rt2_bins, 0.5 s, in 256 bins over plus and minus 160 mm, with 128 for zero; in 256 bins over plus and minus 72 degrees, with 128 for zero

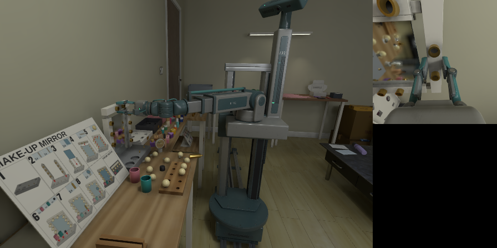R 422 -662 283, 1 -100 0, 0 0 100, 29. Base. Camera 1306 -194 492, -94 -15 -29, -16 99 1

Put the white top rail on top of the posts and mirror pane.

0 128 128 115 128 128 128 255 128 128 128
